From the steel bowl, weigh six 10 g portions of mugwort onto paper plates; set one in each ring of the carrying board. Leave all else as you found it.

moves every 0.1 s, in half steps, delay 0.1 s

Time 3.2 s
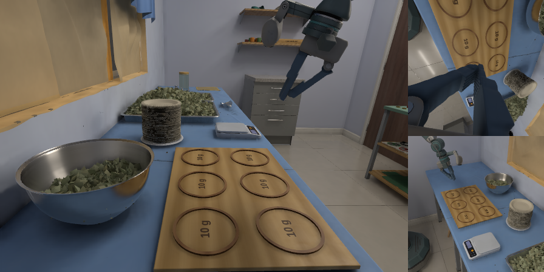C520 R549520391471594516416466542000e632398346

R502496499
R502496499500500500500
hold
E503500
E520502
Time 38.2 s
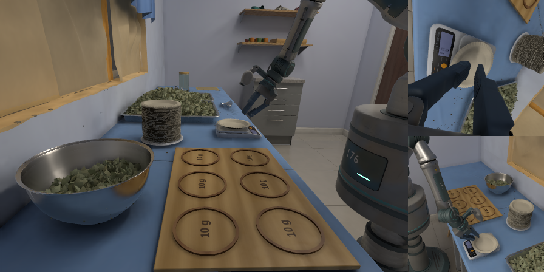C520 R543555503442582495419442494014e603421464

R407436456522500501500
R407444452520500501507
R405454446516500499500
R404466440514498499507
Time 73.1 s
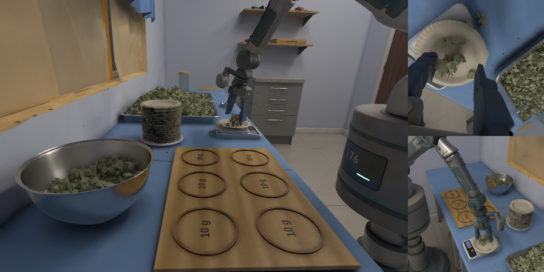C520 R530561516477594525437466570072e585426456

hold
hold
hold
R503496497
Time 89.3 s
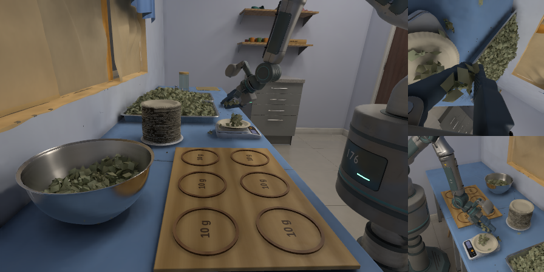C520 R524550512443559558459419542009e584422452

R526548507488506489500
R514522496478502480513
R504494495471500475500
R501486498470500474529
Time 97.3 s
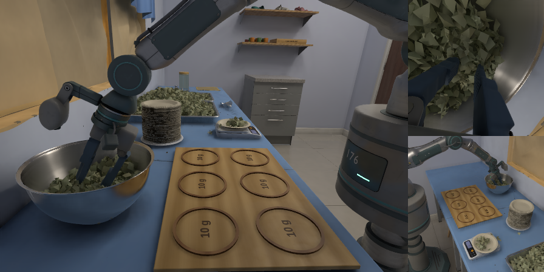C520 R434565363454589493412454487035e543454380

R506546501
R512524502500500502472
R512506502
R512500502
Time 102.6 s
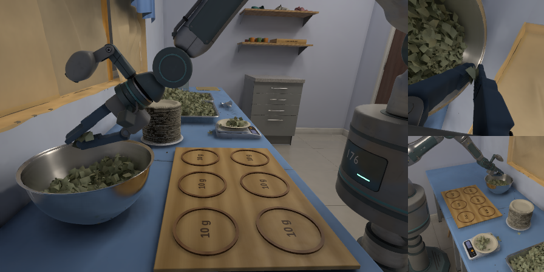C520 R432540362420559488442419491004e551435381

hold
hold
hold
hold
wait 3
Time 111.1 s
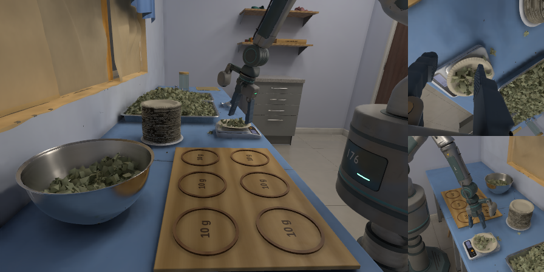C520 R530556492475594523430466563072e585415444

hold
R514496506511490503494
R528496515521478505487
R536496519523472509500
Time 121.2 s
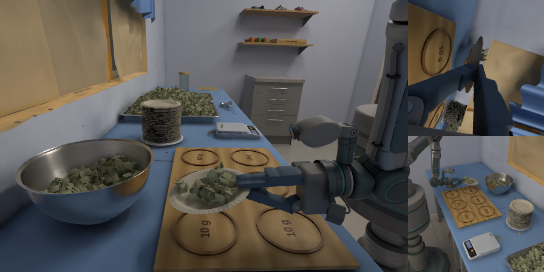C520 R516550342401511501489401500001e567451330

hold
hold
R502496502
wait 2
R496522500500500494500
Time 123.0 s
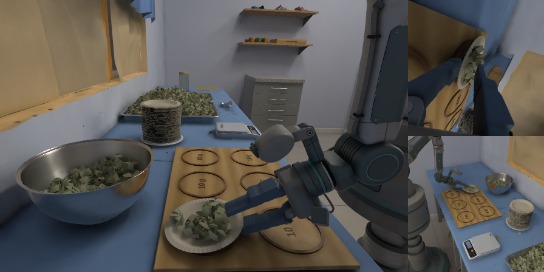C520 R512565342414551501449414500034e566440340

R496510502499500466500
R498508500500500476500
R504502502
R516498500
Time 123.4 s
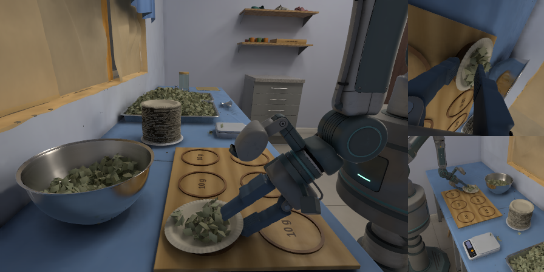C520 R511567342426567501433426501034e567430347

R528498502
R536500501
R536494503
R534456501
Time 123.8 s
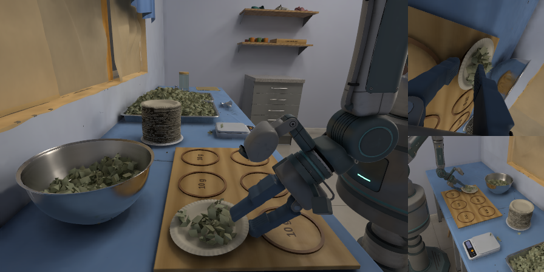C520 R517568342426567501433426501034e568430345

R530420502
R520430502
hold
R500498500
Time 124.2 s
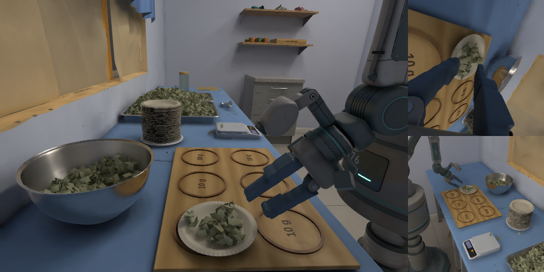C520 R522556342426567500433426501034e576419347

hold
hold
hold
R524530496500512500477
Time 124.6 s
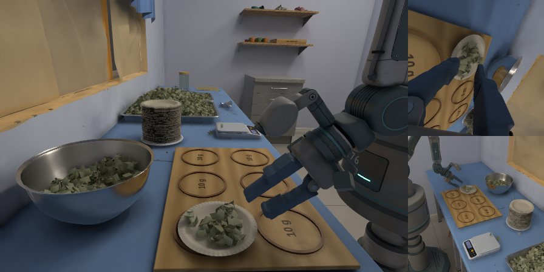C520 R521557342426567501433426501034e577419347

R544562491500524500466
R548576488500526500500
R535566493500518502500
R520554499500510500500
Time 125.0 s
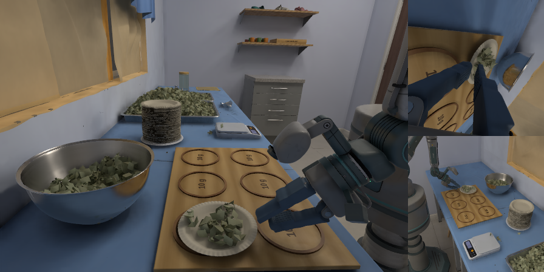C520 R528568340426567511434426510000e577429336

R509542503
R494522503
R487508504
R483498505
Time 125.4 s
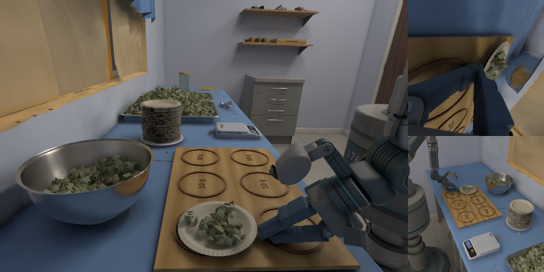C520 R529576340427567513434426511000e575438330

R480498504
R482496503
R483498505
R483496505
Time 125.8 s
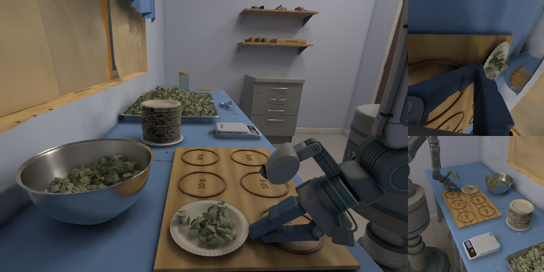C520 R525576340427567513434426511000e572438333

R485496505
R504482501
R528466499
R536434496
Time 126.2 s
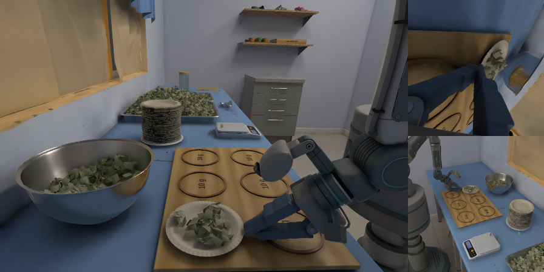C520 R524574341427567513434426511000e571437334

R528416497
R514434499
hold
R500496500
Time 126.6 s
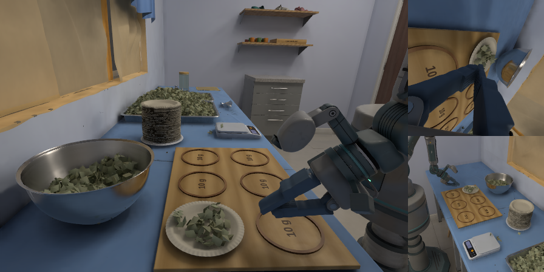C520 R528561340427567512434426511000e580424337

hold
hold
R463486521489508494500
R426478540479516487500
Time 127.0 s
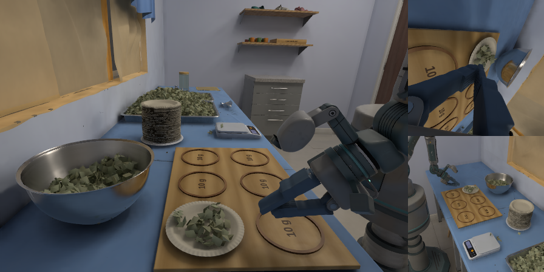C520 R528562340427567513434426512000e580424337

R399470558475520485500
R406470561476516485500
R411468562478512487500
R415470564479510487500
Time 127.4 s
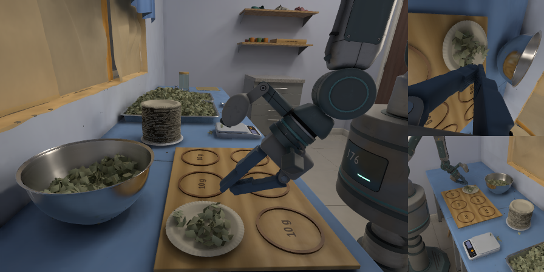C520 R509557351436576509429437531000e574417355

R418472570481508487500
R418472574483506489500
R423472579485504489500
R425470582487502490500
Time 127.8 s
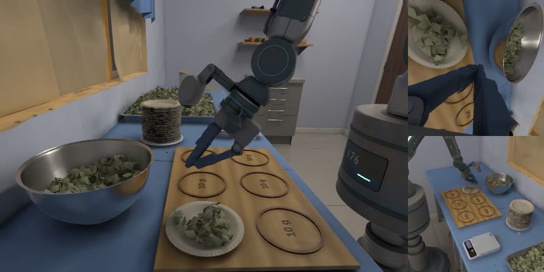C520 R492552364444583502426448542000e570413373

R428470584489500489500
R432472585490498491500
R437474588492498491500
R443476590495496489500
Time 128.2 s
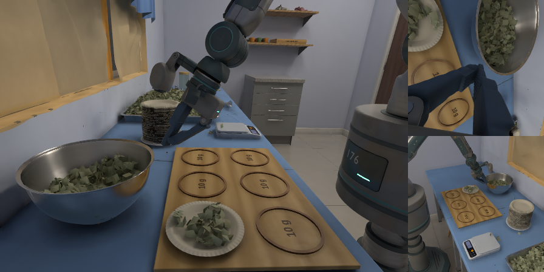C520 R477547381450587496422457545000e566414387

R446476593498496490500
R448474596500496489500
R451474599500494489500
R453476600502494488500
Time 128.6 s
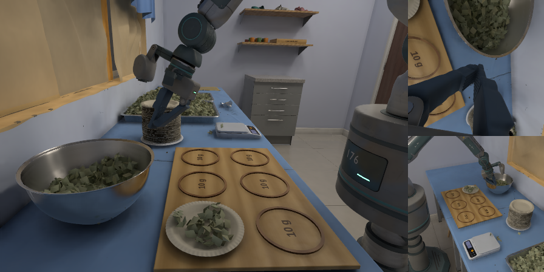C520 R466542400458590493417465543000e563418398

R458476602504494490500
R460476604504494490500
R465476606506494489500
R468476607508494488500
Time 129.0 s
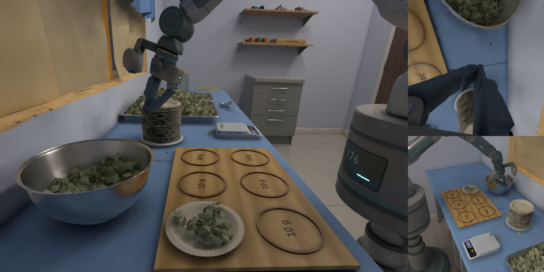C520 R457538420466594493412471539000e559425409

R472476607510496488500
R474478610512498487500
R478482612513498489500
R483484608513498489500
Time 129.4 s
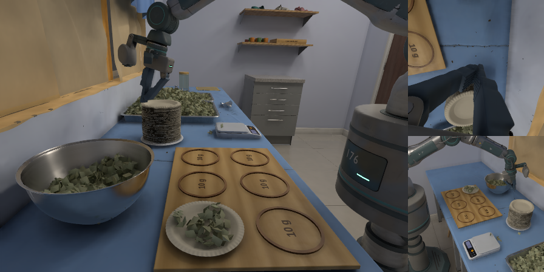C520 R451534443475597498409478534000e553436418

R492488573511500494500
R498494530
hold
hold
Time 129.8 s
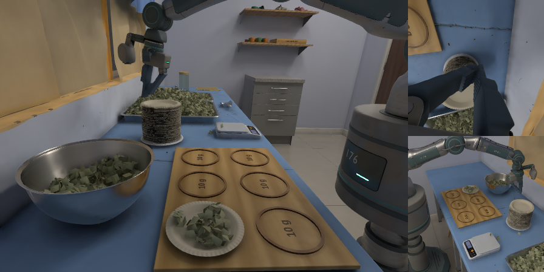C520 R449532455479598503408479533000e550446424

hold
R501498497500500500500
R503498501
R513506531
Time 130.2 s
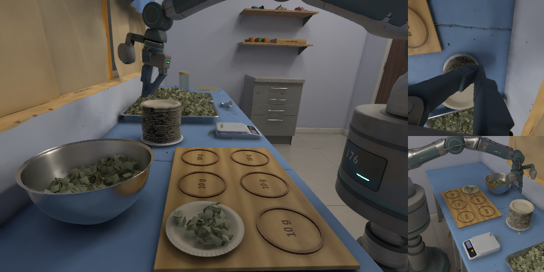C520 R448533455479598503408479533000e550446424

R527518565
R533528582
R529532570500502500500
R518534540
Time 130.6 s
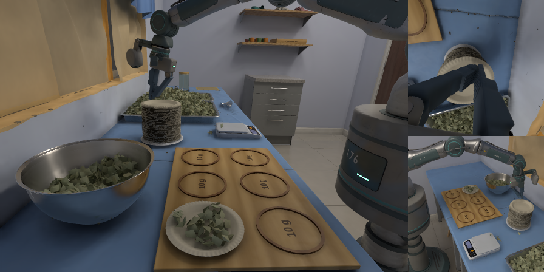C520 R453537468479598503408479533000e551448430

R511538513
R504530499
R503516497
R503504497
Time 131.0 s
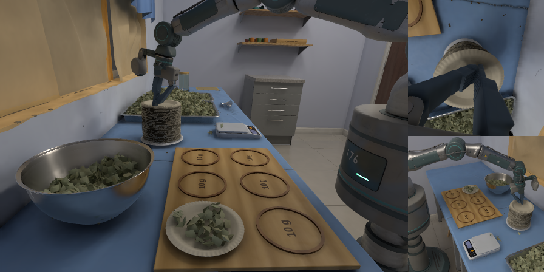C520 R454544471479598503408480534000e551452433

hold
hold
R502498499
hold
hold
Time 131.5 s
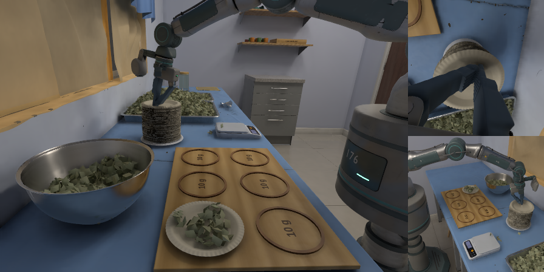C520 R454544471479598504408479534000e551452433

R503502497
R503504497
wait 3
R503482497
R502464493
R491456469
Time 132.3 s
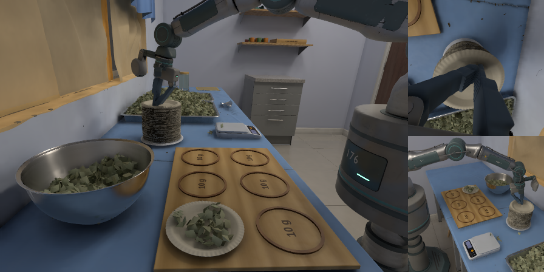C520 R454544471480598504408480534000e551452433

R483468440
R476486422
R476502423
R486516450
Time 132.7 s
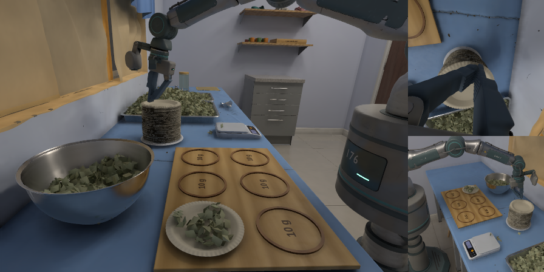C520 R451538462479598504408479534000e550449428

R496524478
R502518495
hold
hold
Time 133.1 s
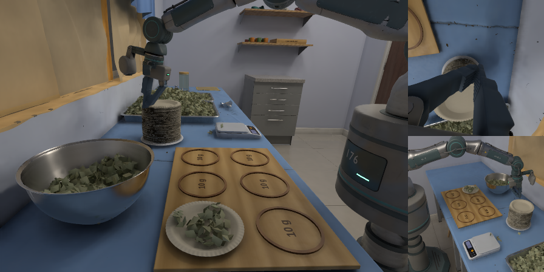C520 R449543456480598504408480534000e548451425

hold
hold
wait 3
R505496496
hold
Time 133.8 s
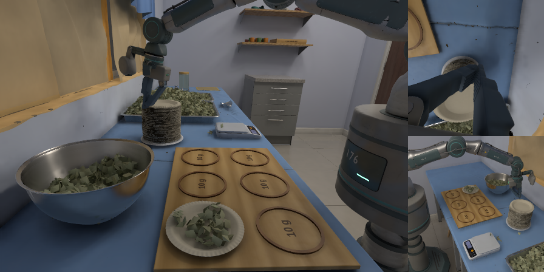C520 R448543455479598504408479534000e548451425

hold
hold
R507496508
R511496517
R514494527
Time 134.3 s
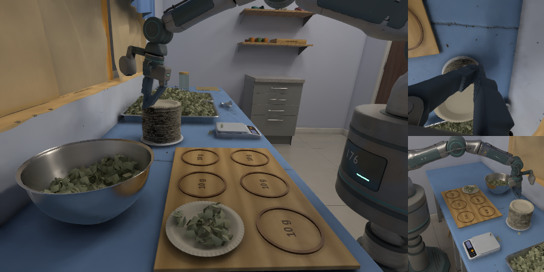C520 R449542455479598504408479534000e549450425

R512494528
R509494520
hold
hold
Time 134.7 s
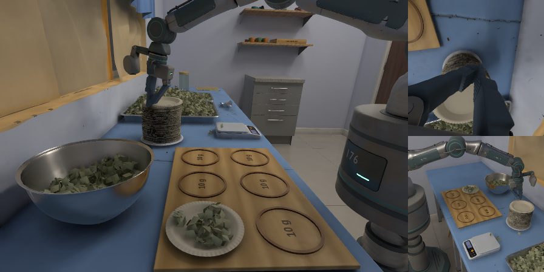C520 R451542461479598503408479534000e550450428

hold
hold
R502494493
R500490489
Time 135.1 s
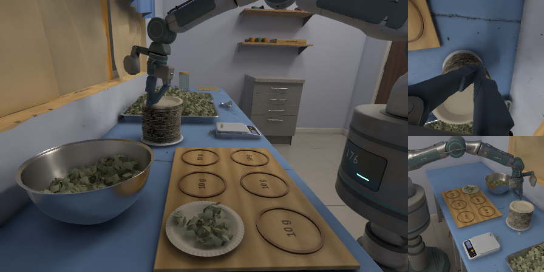C520 R451542461479598504408479534000e550450428

R500474489
R502462495
R504466499
hold
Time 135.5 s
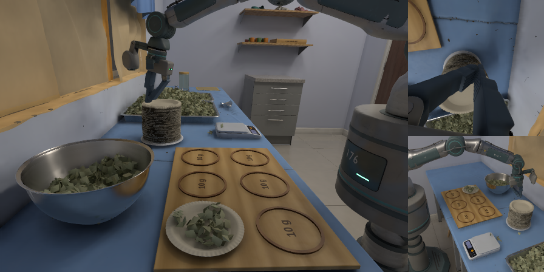C520 R450537460479598504408479534000e550448427

hold
hold
hold
R500508483
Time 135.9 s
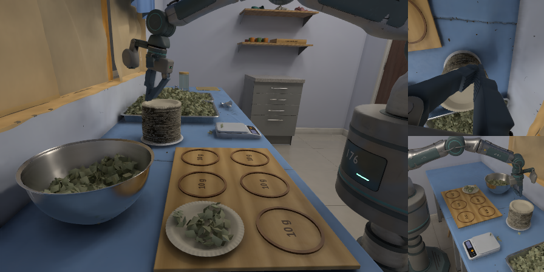C520 R450537460479598504408479534000e550447427

R496520472
R496528472
R500524487
hold
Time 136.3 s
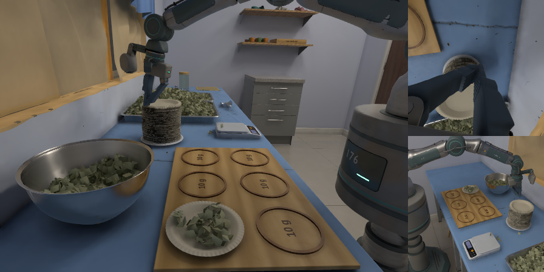C520 R449541456480598504408480534000e549449425

R504502499
hold
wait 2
R507498508
R511498519
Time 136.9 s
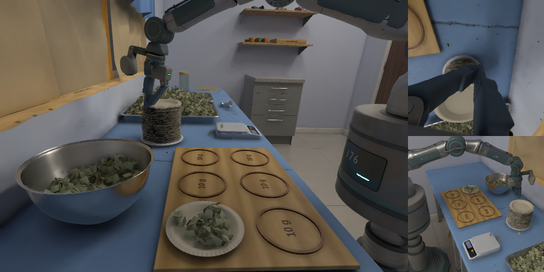C520 R450542456479598504408479534000e549449425

R514496527
R514494527
R511494517
hold
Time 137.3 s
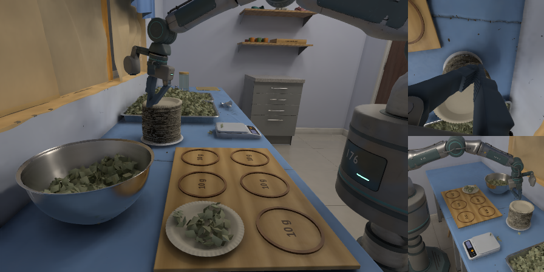C520 R451542461479598504408479534000e550449427

R502496499
hold
hold
R502494493
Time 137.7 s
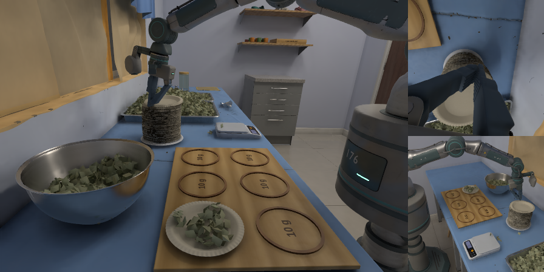C520 R452542462479598504408479534000e550449428

R500490489
R500474489
R502460495
R501464497
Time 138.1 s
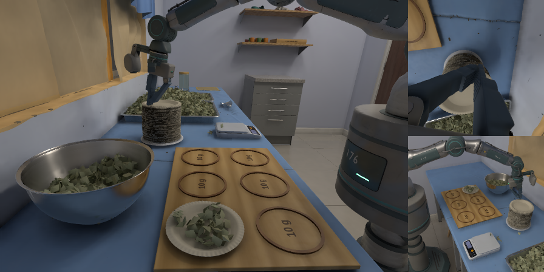C520 R451539461479598504408479534000e550448427

hold
hold
hold
hold
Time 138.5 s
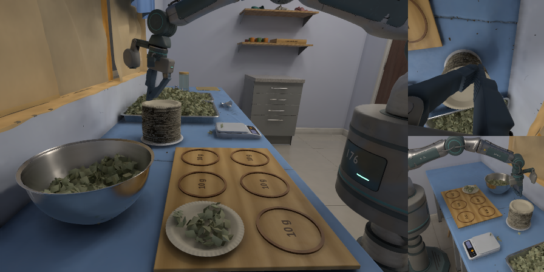C520 R451537461479598504408479534000e551447427

R498508477
R492518460
R491526463
R496524484
R503514497
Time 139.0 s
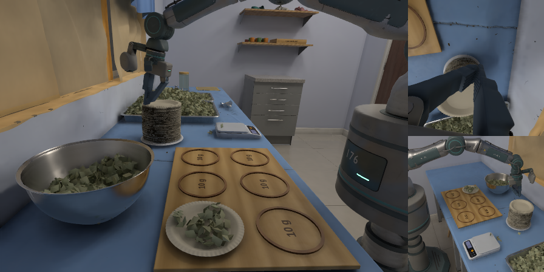C520 R449540455480598504408479534000e549448424

hold
R503496497
hold
hold
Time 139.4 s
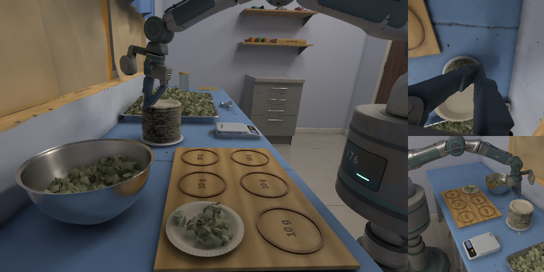C520 R449542455479598504408479534000e549449425

hold
R507498508
R511498519
R515496529
R512492528
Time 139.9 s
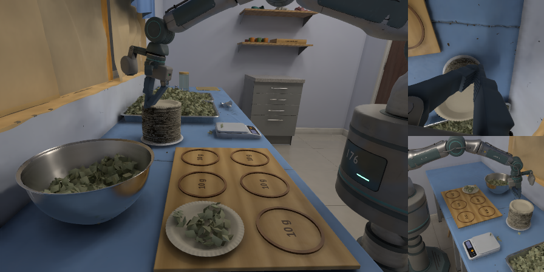C520 R450542457479598504408479534000e549449425

R511492517
hold
hold
hold
